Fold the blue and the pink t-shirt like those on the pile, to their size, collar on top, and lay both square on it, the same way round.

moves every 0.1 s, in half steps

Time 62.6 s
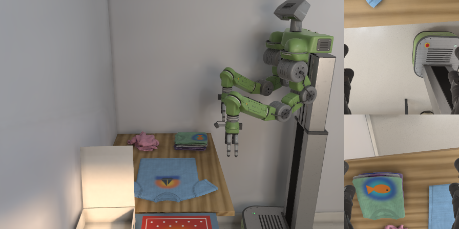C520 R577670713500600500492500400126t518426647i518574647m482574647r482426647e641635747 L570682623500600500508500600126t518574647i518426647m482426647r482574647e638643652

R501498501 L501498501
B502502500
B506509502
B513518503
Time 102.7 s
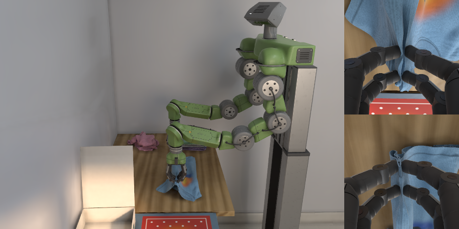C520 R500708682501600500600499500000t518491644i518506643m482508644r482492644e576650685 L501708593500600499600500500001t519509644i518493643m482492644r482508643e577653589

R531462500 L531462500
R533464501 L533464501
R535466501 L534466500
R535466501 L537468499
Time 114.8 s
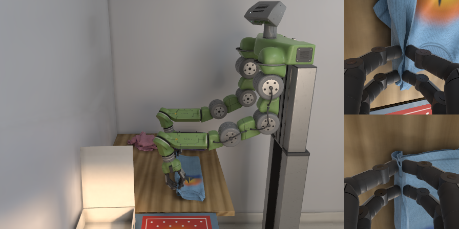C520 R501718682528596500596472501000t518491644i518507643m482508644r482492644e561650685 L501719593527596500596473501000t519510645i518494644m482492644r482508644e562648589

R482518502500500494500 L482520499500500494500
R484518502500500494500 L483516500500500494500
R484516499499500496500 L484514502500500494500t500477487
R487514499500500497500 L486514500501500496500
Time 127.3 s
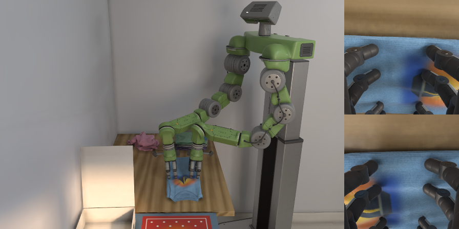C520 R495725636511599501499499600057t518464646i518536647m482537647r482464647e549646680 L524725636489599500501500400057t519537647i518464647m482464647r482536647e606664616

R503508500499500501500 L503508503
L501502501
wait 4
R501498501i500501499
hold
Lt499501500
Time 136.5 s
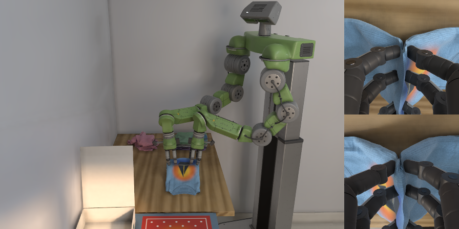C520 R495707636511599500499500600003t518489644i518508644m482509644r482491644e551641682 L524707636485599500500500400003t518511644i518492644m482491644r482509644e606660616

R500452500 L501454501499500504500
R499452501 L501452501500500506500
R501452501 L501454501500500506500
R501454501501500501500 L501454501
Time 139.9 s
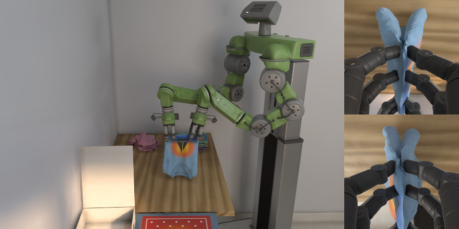C520 R493673636508600500501500600003t518489644i518508644m482509644r482491644e550625681 L523673636474597500499500400003t518511644i518492644m482491644r482509644e605649617

R496490510496508501500 L496490499496508501500
R496488510496510501500 L494488500494510500500
R495486511496512501500 L493486499494512500500
R495486511496512501500 L491486497496512501500
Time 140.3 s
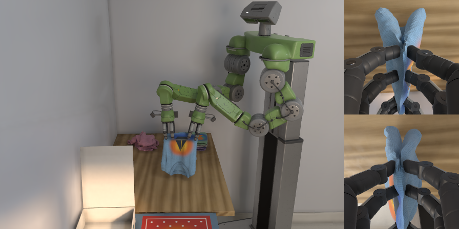C520 R492671638507600496508503600003t518489644i518508644m482509644r482491644e550625683 L521671636474597499492496400003t518511644i518493644m482491644r482509644e603648618

R493486513494512503500 L491486497494512503500
R493486513494514503500 L490486499493514502500
R492484514493516502500t501521489 L487484499492516500500
R492484517493516502500 L486484497492516500500
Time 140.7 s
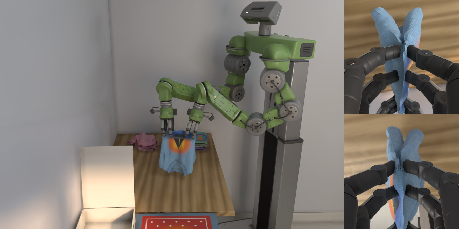C520 R490668641505600491518508598003t518489644i518508644m482509644r482491644e550626685 L518668635473596497481491402003t519511644i518493644m482491644r482509644e600647618

R489484517493516502500 L484482499493516502500e483488506
R489484517493518504500 L484484499492516503500
R489484517493520504500 L482482499492518503500
R488484519492520503500 L480484500490520502500
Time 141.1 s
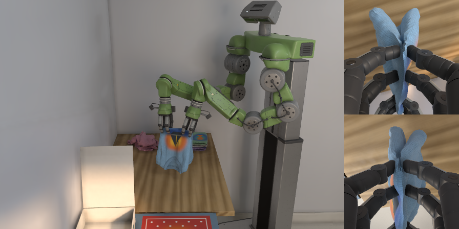C520 R487665644501599486531513594003t518489644i518508644m482509644r482491644e550628688 L514665634472596494470486406003t519511644i518493644m482491644r482509644e596646619

R485482519492520503500 L477482500490520502500
R485484521492520503500 L477482500490520502500
R485484521492522503500 L475484500490520502500
R483484520492522503500 L473484502490522502500
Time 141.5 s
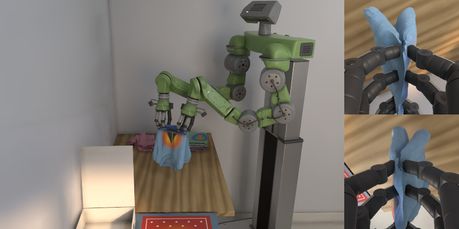C520 R483662648496598480544520587003t518489644i518507644m482509644r482491644e550629691 L509662634470595492457479412003t519511644i518493644m482491644r482509644e590644621

R483486520492522503500 L473484502490522502500
R482486521490522504500 L473486502490522502500
R483488523490522504500 L472488503490522502500
R481490523492522506500 L470488505490522504500
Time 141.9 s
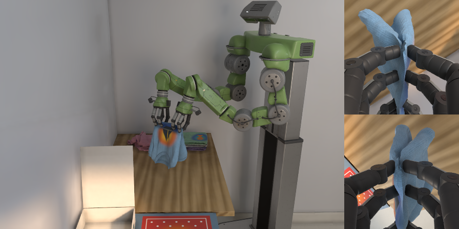C520 R478659652490596474557527578003t518489644i518507643m482509644r482491644e550632694 L502659635468594490443473422003t519511644i518493644m482491644r482509644e584643623

R481490523493522504500 L469488503492522506500
R481490523494522506500t500522488 L469488503492522506500
R479488522494522509500 L465488505493520507500r500468480
R480490520494522509500 L465490505493520507500
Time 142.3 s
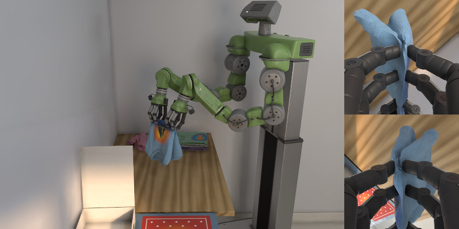C520 R473657657481594472566533567002t517489644i518507643m482509644r482491644e550634696 L494657636463592490434466433003t519511644i518493644m482491644r482509644e579644624

R479492522496522507500 L463490506493522507500
R479492522496522507500 L462490508494522509500
R478490520494522509500 L462490508494520509500
R478492520494522509500 L462492508493520507500
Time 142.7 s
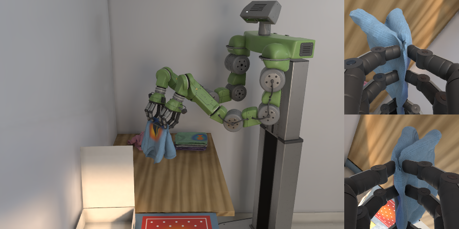C520 R468656661472592473574539554002t517489644i518507643m482509644r482491644e550637698 L486656637457590492426460445003t519511644i518493644m482491644r482509644e573645626

R478492520496520507500 L462492508493520507500
R479494519496520507500 L463492509493518507500
R479494519496518507500 L463492509493518507500
R479494519494518506500 L463494509494518506500
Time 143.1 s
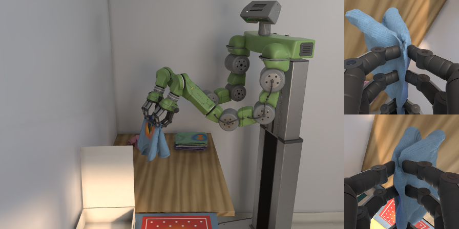C520 R463655665464590474579544543002t517489644i518507643m482509644r482491644e549639699 L477655639453588493422455458003t519511644i518493644m482491644r482509644e568644627

R480492517494518506500 L463494509496518507500
R482494516496518507500 L465494510496516507500
R482496516497516506500 L466496509494514506500
R483496514497514506500 L469496509496514504500
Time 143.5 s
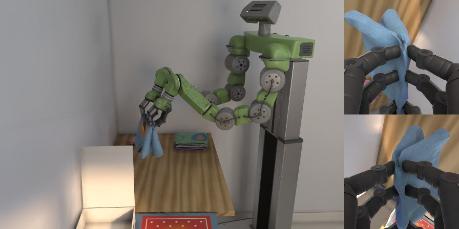C520 R458654669458587476582548532002t517489644i518507643m482509644r482491644e548640700 L469654641449586496419451468003t519511644i518493644m482491644r482509644e563643628

R483496514497514506500 L470496507496514504500
R486498512496512504500 L473496507497512506500
R487498510497512503500 L476496507497512506500
R487498510499510504500 L477496506496510504500
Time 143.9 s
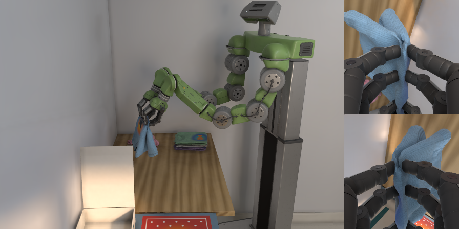C520 R454654672453586478583551524002t517489644i518507643m482509644r482491644e548641700 L463654643447585498418448476003t519511644i518493644m482491644r482509644e560642628

R489496509499510504500 L479498505497508503500
R493498507497508503500 L485498504499508504500
R496498504 L492498503
R501498501 Le503484500
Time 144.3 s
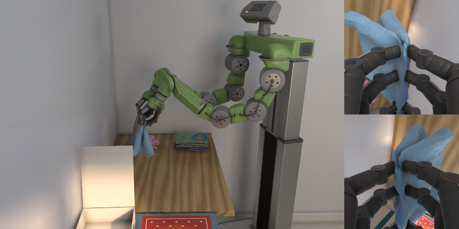C520 R452654673451585479583553520002t517489644i518507643m482509644r482491644e547642701 L459653644445584500418446480003t519511644i518493644m482491644r482509644e558641628

hold
hold
hold
hold
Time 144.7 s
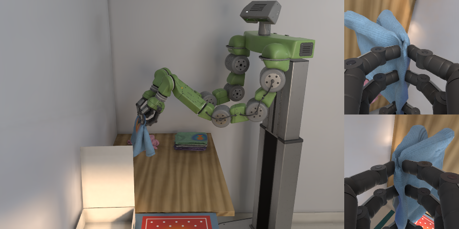C520 R452654673451585479583553520002t517489644i518507643m482509644r482491644e547642701 L459653644445584500418446480003t519511644i518493644m482491644r482509644e558640628

hold
L503498497
R503498497
hold
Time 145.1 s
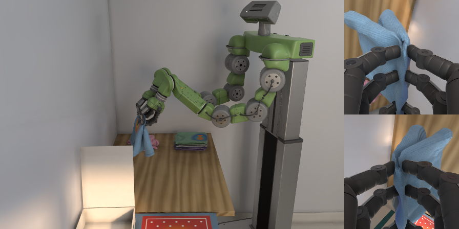C520 R452654673451585479583553520002t517489644i518507643m482509644r482491644e547642701 L459653644445584500418446480003t519511644i518493644m482491644r482509644e558640628

R504498499
hold
hold
hold
hold
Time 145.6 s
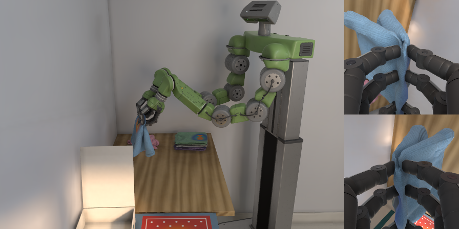C520 R452654673451585479583553520002t517489644i518507643m482509644r482491644e547642701 L459653644445584500418446480003t519511644i518493644m482491644r482509644e558640628

hold
hold
hold
B499499499
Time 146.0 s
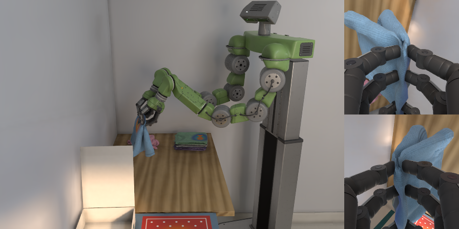C520 R452654673451585479583553520002t517489644i518507643m482509644r482491644e547642701 L459653644445584500418446480003t519511644i518493644m482491644r482509644e558640628

B493494492
L504498499 B483486481
B471477468
L512492514497500500500 B461470458
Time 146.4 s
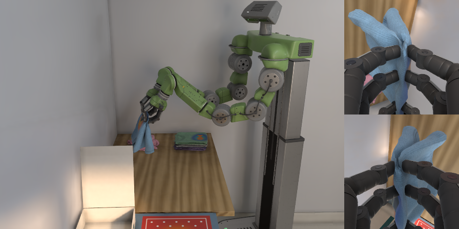C520 R459654690450585483584552515002t517489644i518507643m482509644r482491644e554642710 L464654661446584504417447485003t519511644i518493644m482491644r482509644e562640637

B453464450
B449462446
B450463446
B455466451
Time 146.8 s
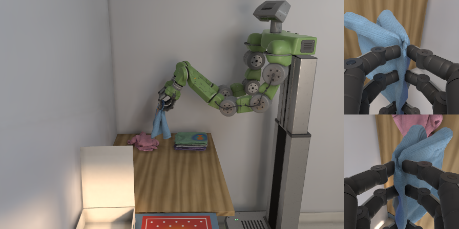C520 R483654737447584490585553501002t517489644i518507643m482509644r482491644e578642739 L484653708446584511416446499002t519511644i518493644m482491644r482509644e575640666

B462471458
B472478469
B483487481
hold
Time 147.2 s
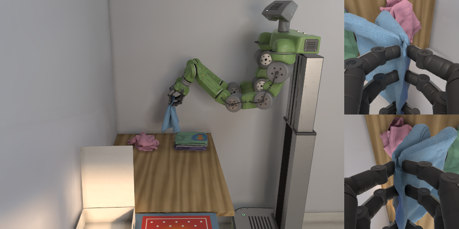C520 R498653757447584494585553495002t517489644i518507643m482509644r482491644e595641755 L496653727447584515416446505002t519511644i518493644m482491644r482509644e584640682

hold
L496502493501502499500
R500500497500502500500 L500500497
hold
